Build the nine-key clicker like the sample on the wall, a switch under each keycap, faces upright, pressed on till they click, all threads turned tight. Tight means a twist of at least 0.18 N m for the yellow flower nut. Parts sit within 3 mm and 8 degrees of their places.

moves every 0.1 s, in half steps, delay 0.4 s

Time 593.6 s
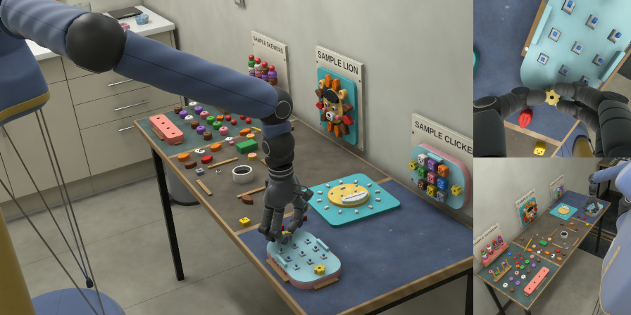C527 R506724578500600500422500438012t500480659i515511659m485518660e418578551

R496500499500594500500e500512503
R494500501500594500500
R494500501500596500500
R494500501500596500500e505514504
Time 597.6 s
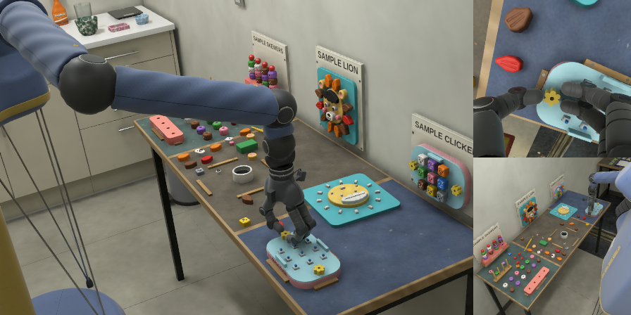C527 R506724580499600500570501429025t500476659i515523660m485524660e410597548

R494496498500404500500e509486505
R496496499500406500500
R497496497500404500500
R498496499500406500500e514480509
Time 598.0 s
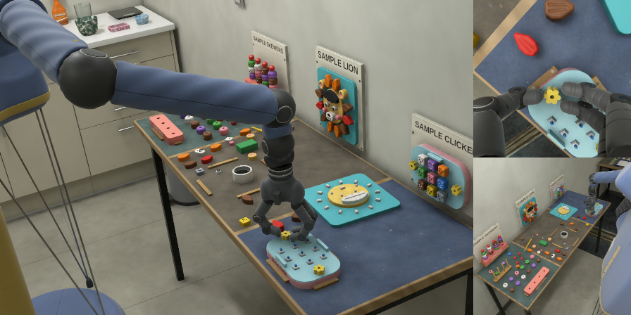C527 R505724579499600500597501476025t500476659i515523660m485524660e411593548

R497496500500406500500
R499496502501404498500e516486508
R497496500500404500500
R498496499500406500500e515486510
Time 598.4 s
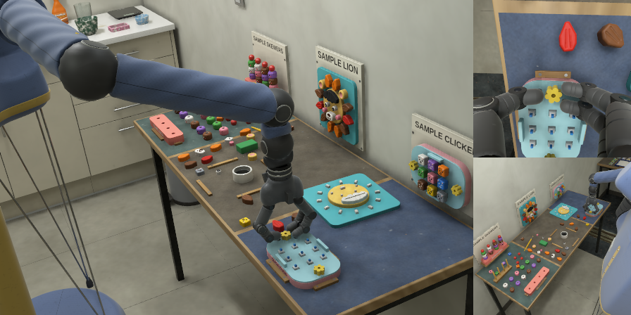C527 R505724578500600499583501555025t500476659i515523660m485524660e412589548

R500496500500406500500
R498496499500406500500e515490510
R497496500500406500500
R497496500500406500500
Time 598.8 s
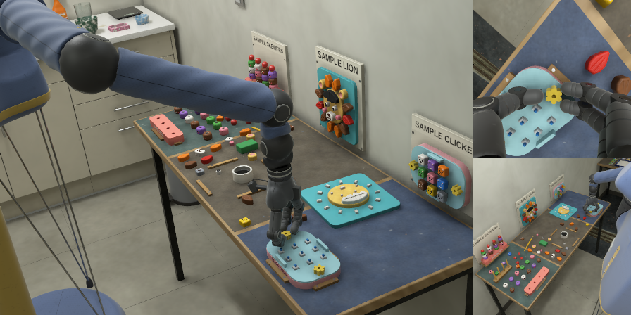C527 R505724578500600499534500594025t500476659i515523660m485524660e413586548

R499496502500404500500e514488511
R497496503500406500500
R499496502501406498500e514492509
R499496502500404500500
